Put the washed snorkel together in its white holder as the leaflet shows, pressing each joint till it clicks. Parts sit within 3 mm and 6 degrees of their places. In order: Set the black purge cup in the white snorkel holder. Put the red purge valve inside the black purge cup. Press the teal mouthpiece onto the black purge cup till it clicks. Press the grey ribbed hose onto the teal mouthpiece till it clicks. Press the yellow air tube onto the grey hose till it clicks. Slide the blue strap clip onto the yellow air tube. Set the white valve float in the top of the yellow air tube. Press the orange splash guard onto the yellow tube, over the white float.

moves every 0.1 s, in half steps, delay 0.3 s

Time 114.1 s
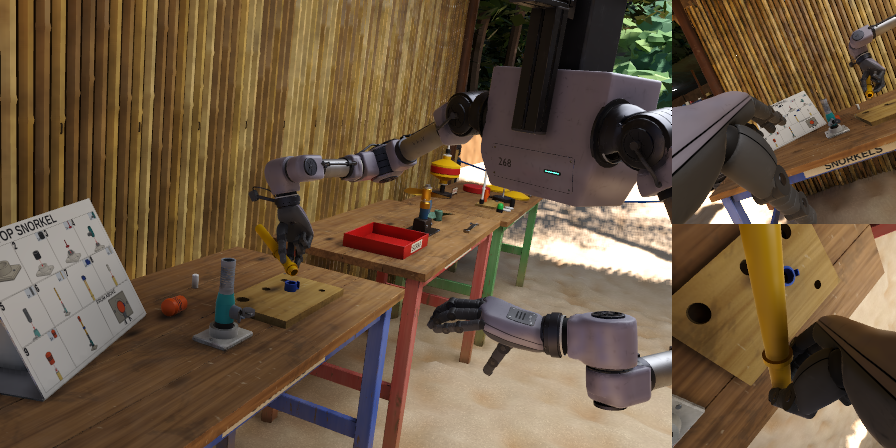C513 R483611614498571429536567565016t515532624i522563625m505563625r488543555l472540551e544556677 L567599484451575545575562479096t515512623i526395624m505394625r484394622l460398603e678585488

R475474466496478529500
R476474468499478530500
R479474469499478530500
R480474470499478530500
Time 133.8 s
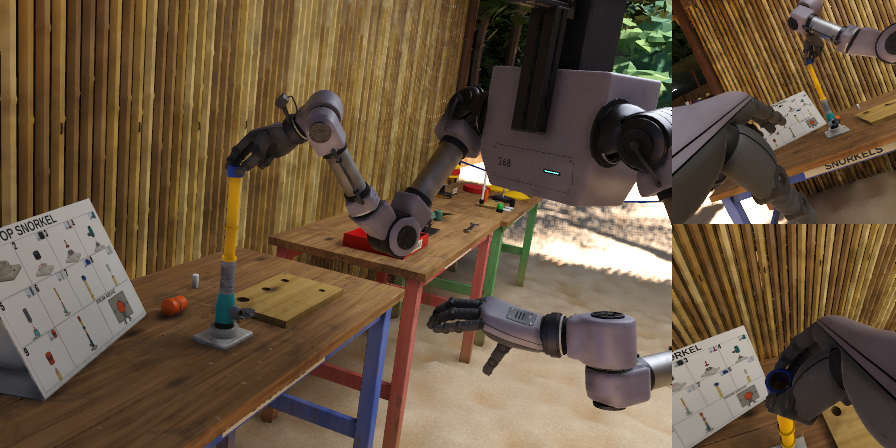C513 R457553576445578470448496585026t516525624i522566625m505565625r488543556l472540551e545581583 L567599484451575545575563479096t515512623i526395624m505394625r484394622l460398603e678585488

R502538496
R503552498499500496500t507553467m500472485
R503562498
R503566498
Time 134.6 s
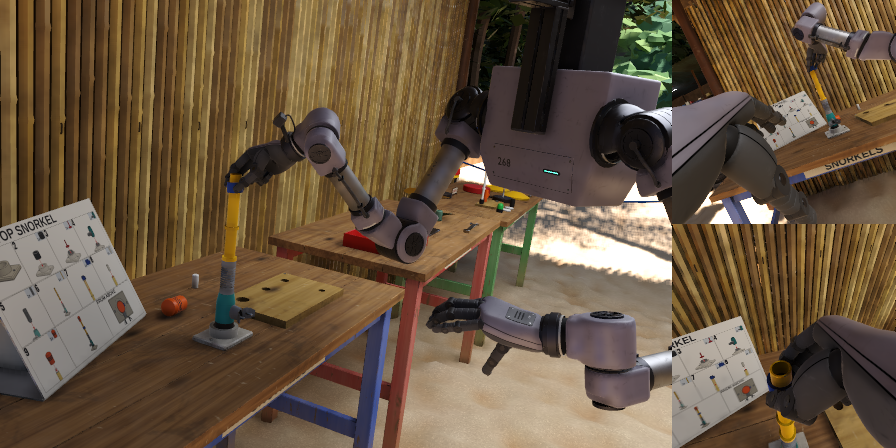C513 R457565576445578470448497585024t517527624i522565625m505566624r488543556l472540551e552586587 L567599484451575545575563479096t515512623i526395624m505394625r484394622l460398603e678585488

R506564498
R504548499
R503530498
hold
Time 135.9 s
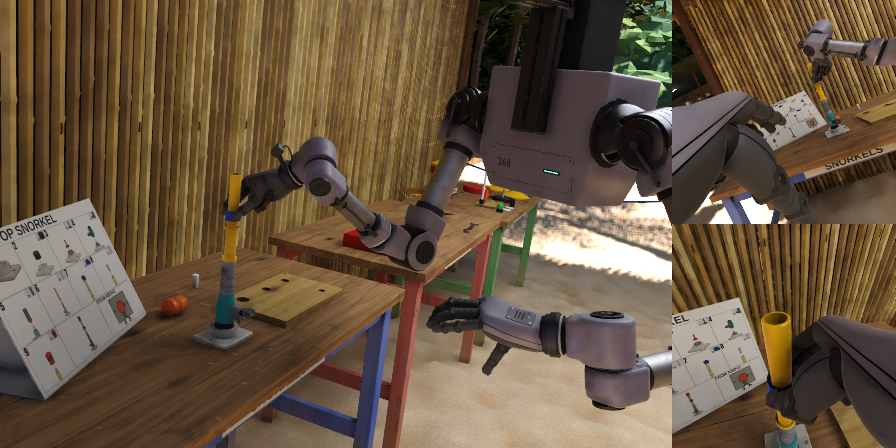C513 R457579576447578468445497583024t517527624i522565625m505566624r488543556l472540551e559591593 L566599484451575545575563479096t515512623i526395624m505394625r484394622l460398603e678585488

hold
R508528497
hold
hold
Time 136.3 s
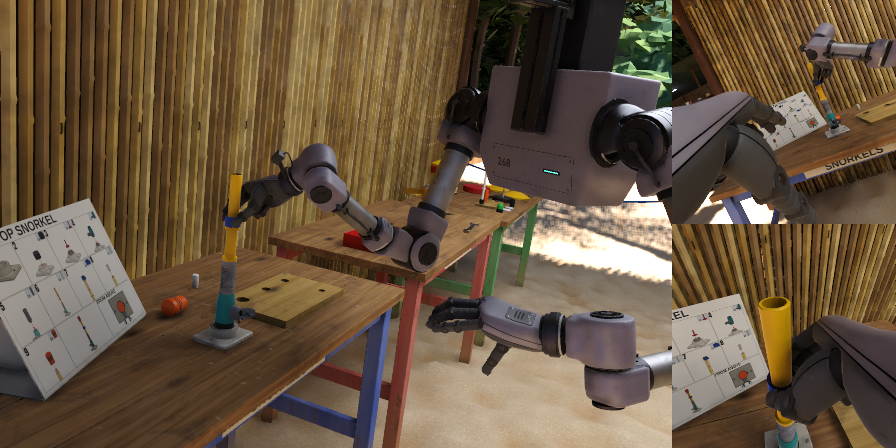C513 R457581576447579468444497583024t517527624i522565625m505566624r488543556l472540551e560592594 L566599484451574545575563479096t515512623i526395624m505394625r484394622l460398603e678585488

R503520498499500496500t506550470i498473488m500473487
R500514500499500498500t504545477i498477491m500477490r500500499
R498506501500502500500t503539483i498480493m500480492
R498500501500502500500t501532488i499484495m500484494
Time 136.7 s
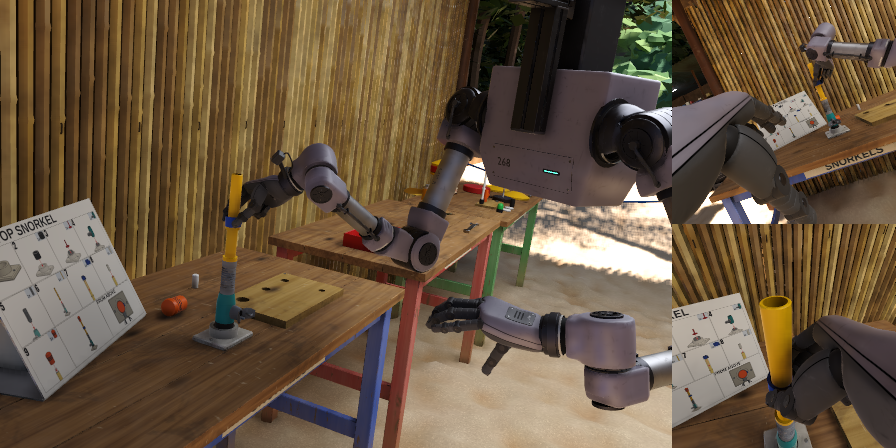C513 R458581576447579468444497583024t517527624i522565625m505566624r488543556l472540551e560591594 L566599484451575545575563479096t515512623i526395624m505394625r484394622l460398603e678585488

R500500500t501527490i499486496m500486495
Rt501525491i499488496m500487495
Rt501524493i499489497m500488496
Rt500516496i499493498m500492498
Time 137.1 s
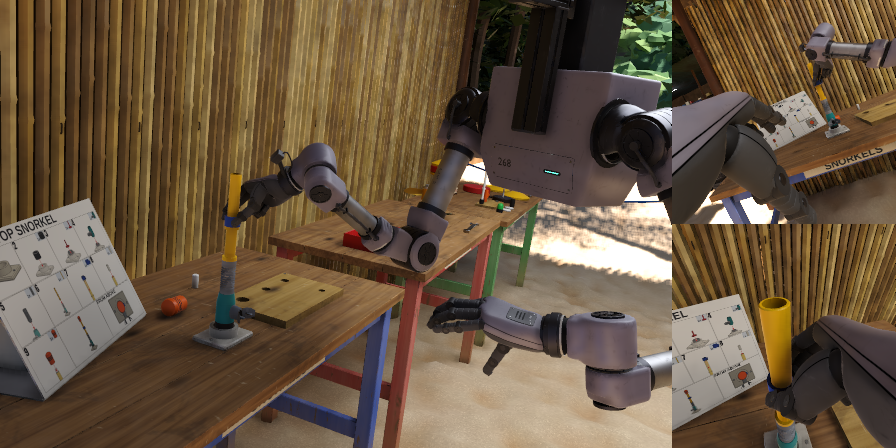C513 R457581576447578468445497584025t517526624i522565625m505566625r488543555l472540551e559591594 L567599484451575545575562479096t515512623i526395624m505394625r484394622l460398603e678585488

Rt500512497i500495498m500494498
R500500500t500504499i500498499m500498499
Rt500501500i500501500m500500499
Rt500500499m500501500
Ri500501500
Rt500500499i500501500m500501500
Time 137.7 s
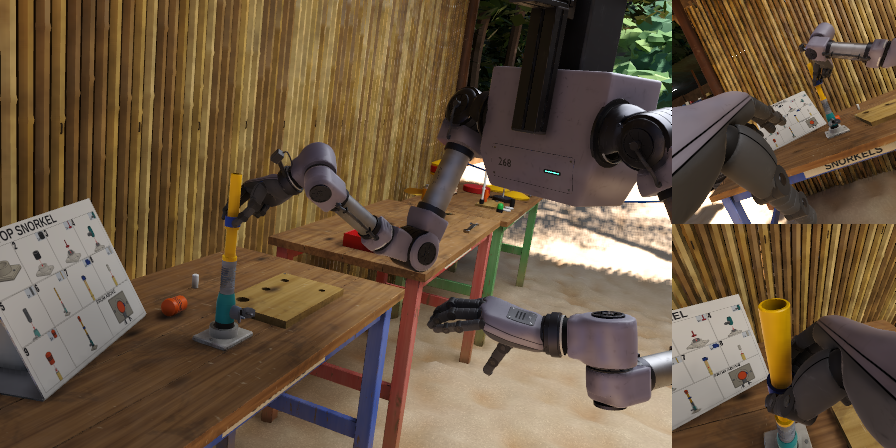C513 R457581576447578468445497584029t516523624i522567625m505568625r488543555l472540551e559591594 L567599484451575545575562479096t515512623i526395624m505394625r484394622l460398603e678585488

R500498500t500498500i500503500m500503500
R499486498t500494500i501506500m500507500r500499503l500499502
R499474498t499492500i501509500m500510500r500499505l500499504
R505464504t499494500i501508500r500499506l500499504
R518462512499500503500t499497501m500503500r500499505l500499505
R541472532499498503500r500499505l500499504
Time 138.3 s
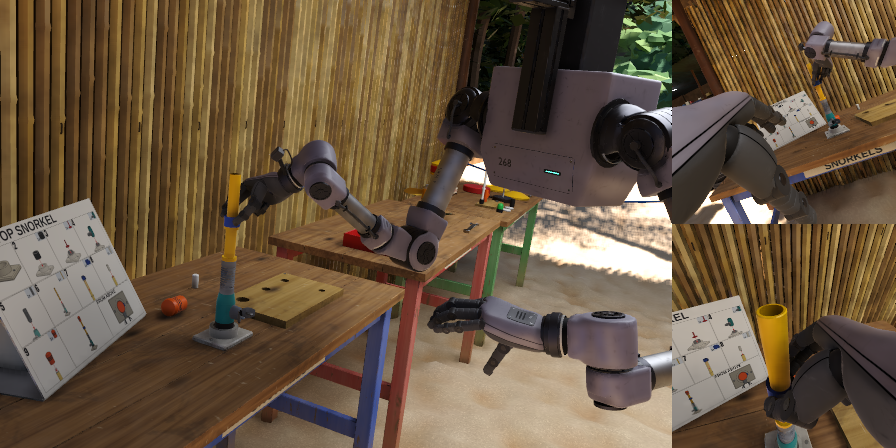C513 R457577576447578468445497584045t516516623i523575625m505577625r488542559l473539554e558590593 L567599484451575545575562479096t515512623i526395624m505394625r484394622l460398603e678585488

R561488550499498503500r500498504l500499503
R568498565499500503500t500501500r500499503l500499502
R563506571501502504500
R534524574503506505500
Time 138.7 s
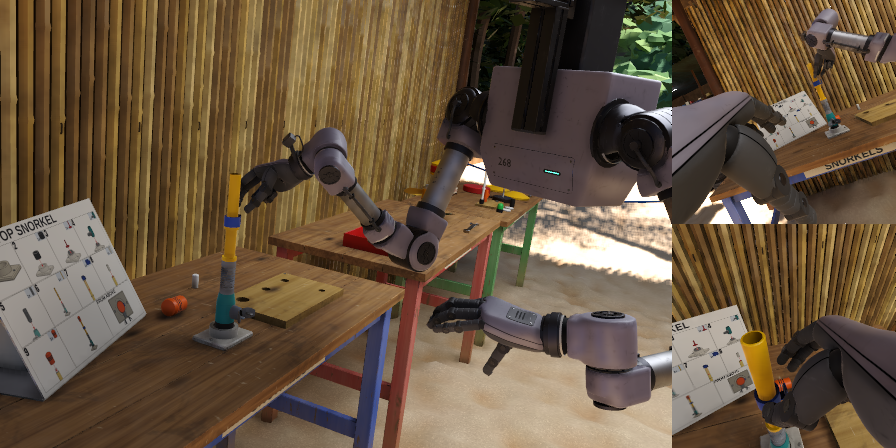C513 R467572584445577467445496583049t515515624i523578625m505578625r489540565l473538559e561592596 L567599484451575545575562479096t515512623i526395624m505394625r484394622l460398603e678585488

R498540572507510503500
R464552561506510501500
R441558545503510501500
R433562541499510498500
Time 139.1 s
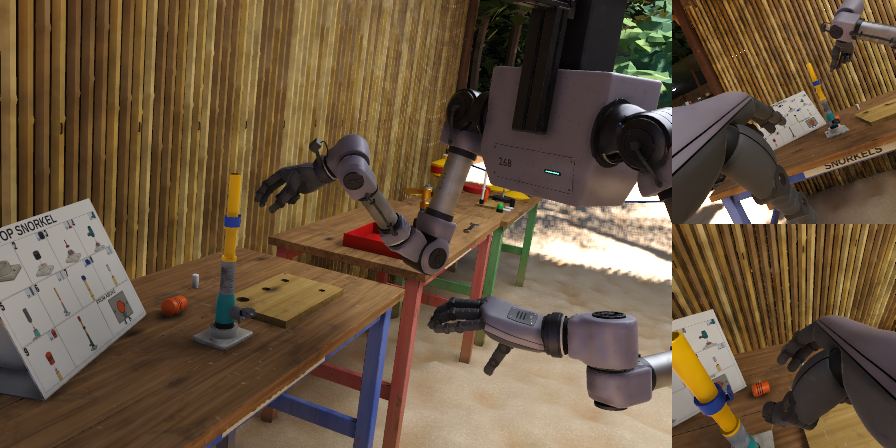C513 R473576598442576471448493585048t515515624i523578625m505578625r489540566l473537559e569597616 L567599483451575545575562479096t515512623i526395624m505394625r484394622l460398603e678585488

R432560539497510495500
R433558544494512495500
R435556547491514494500
R442548547490514492500
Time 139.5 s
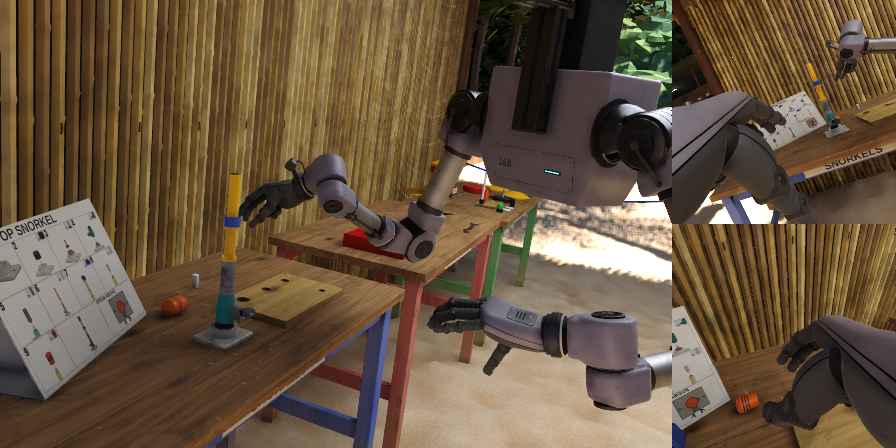C513 R459590608441577475454493589048t515515624i523578625m505578625r489540566l473537559e562593633 L567599484451575545575562479096t515512623i526395624m505394625r484394622l460398603e678585488

R452538543489514495500
R464528536491512497500
R476520526495508496500
R486512515496504498500
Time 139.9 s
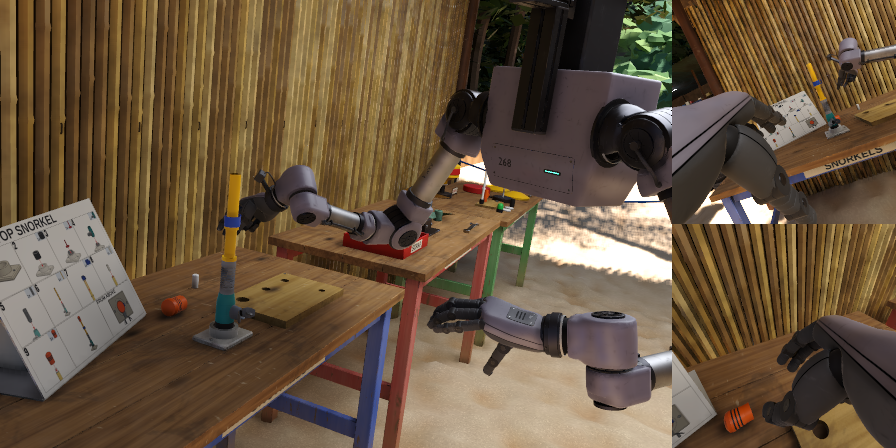C513 R446600618442578476464502593048t515515624i523578625m505578625r489540566l473537559e554588640 L567599484451575545575563479096t515512623i526395624m505394625r484394622l460398603e678585488

R491508508497504499500
R497504507
hold
R500500500
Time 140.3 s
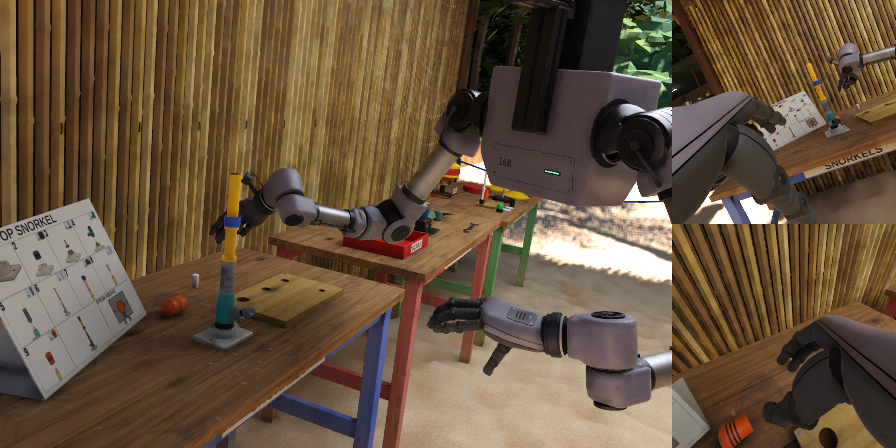C513 R442604623442578475468506595048t515515624i523578625m505578625r489540566l473537559e551586642 L567599484451575545575562479096t515512623i526395624m505394625r484394622l460398603e678585488

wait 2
Rt499497500i500504501m500496499
Rt499489501i501513502m500483489
Rt500480501i502521501m500470471
Rt500477498i502520498m500473457
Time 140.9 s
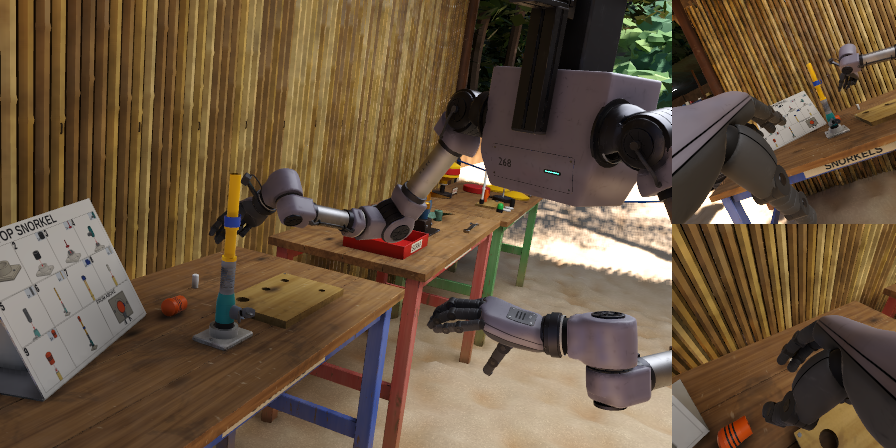C513 R442604623442578476468506595049t515515624i523579625m505577625r489540566l473537559e551586642 L567599484451575545575562479096t515512623i526395624m505394625r484394622l460398603e678585488

Rm500486464
Rm500496485
Rm500499494
hold
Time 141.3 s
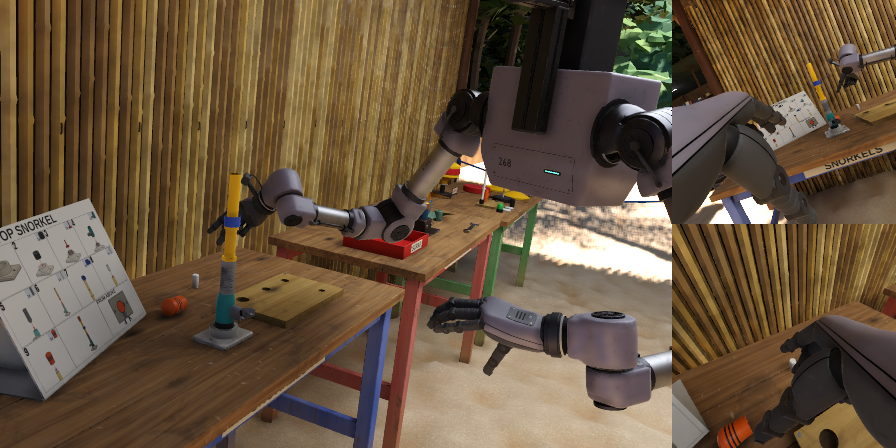C513 R442604623442578476468506595068t515490623i525601626m505544580r489540566l473537559e551586642 L567599484451575545575562479096t515512623i526395624m505394625r484394622l460398603e678585488

hold
R500506500e500506500 L500506500e500506500
R500520500e500520500 L500520500e500520500
R500536500e500534500 L500536500e500534500
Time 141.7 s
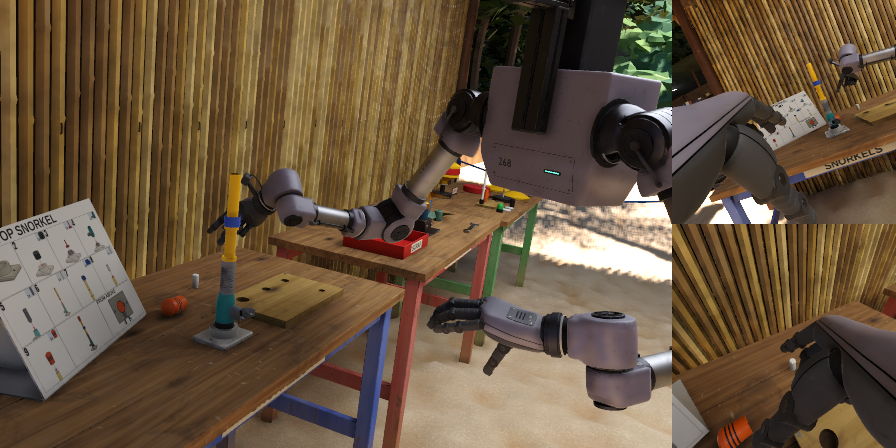C513 R442604623442578476468506595069t515488623i525601626m505543575r489540566l473537559e551586642 L567599484451575545575562478096t515512623i526395624m505394625r484394622l460398603e678585488

R500548500e502542499 L500548500e498544504
R500552500e503544498 L500552500e498546504
R500544500e502542499 L500544500e499542503
R500540500e500540500 L500540500e500540500
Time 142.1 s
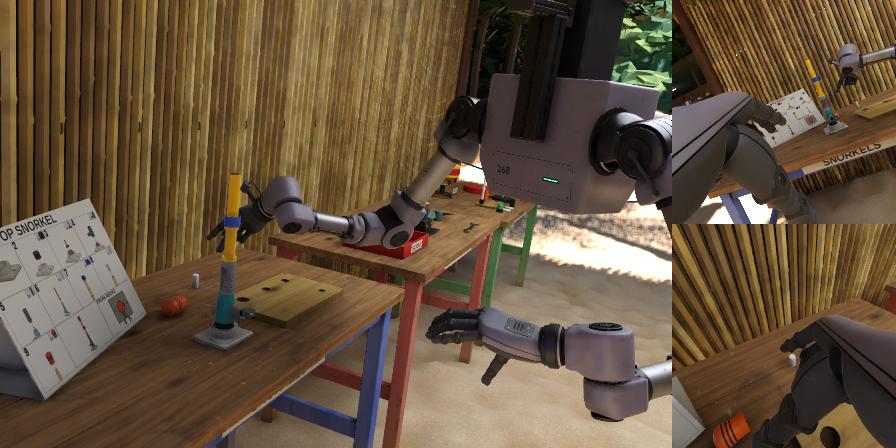C513 R442611623442578476468506595069t515488623i525601626m505543575r489540566l473537559e551593642 L567607484451575545575563479096t515512623i526395624m505394625r484394622l460398603e678592489

R500536500e498538501 L500536500e502538499
R500536500e498538501 L500536500e501538497
R500526500e495536503 L500528500e503536493
hold
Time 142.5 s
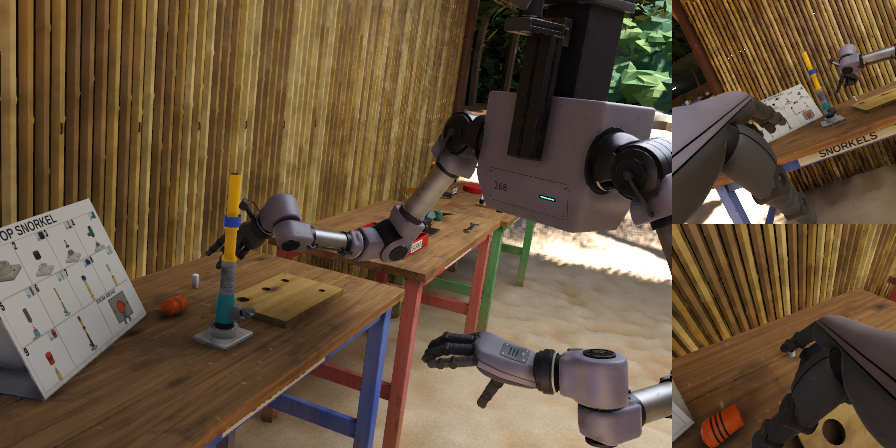C513 R442620623442578476468506595069t515488623i525601626m505543575r489540566l473537559e551602642 L567616484451575545575563479096t515512623i526395624m505394625r484394622l460398603e678600489

hold
hold
hold
hold
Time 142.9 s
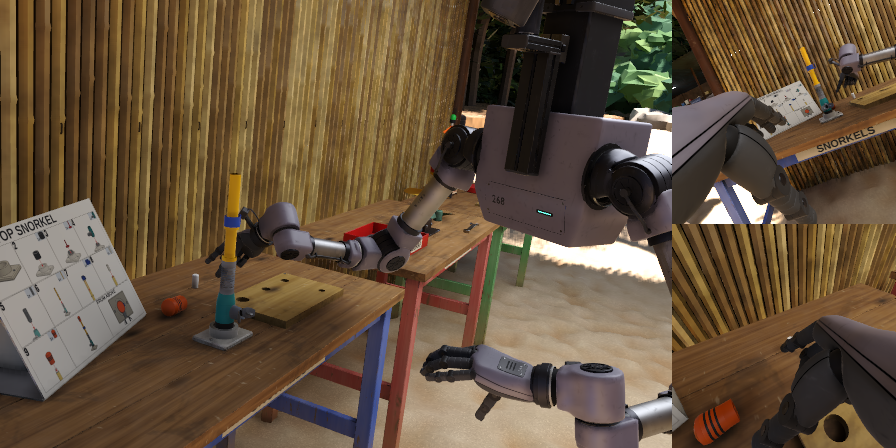C513 R442623623442578476468506595069t515488623i525601626m505543575r489540566l473537559e551606643 L567619484451575545575562478096t515512623i526395624m505394625r484394622l460398603e678605488

hold
R500502500
hold
hold
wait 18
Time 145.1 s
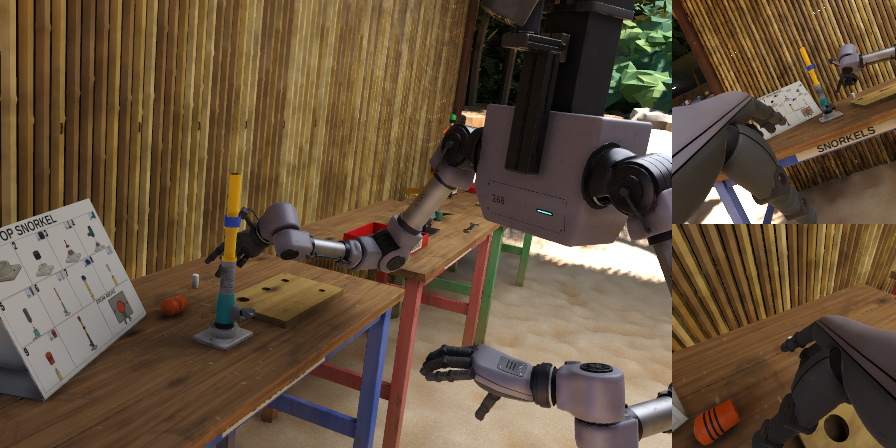C513 R442624623442578476468506595069t515488623i526602626m505543575r489540566l473537559e551606642 L567619484451575545575562479096t515512623i526395624m505394625r484394622l460398603e678605488

R500504514500502500500t500506502i500501500
R499506530498506501500t501510502i500497500
R498510547497508502500t500512501i499493500
R499512562497510502500t500512500i499491500
R498516579496514501500t500510500i499491500
R497518587493516500500t500510500i499491500
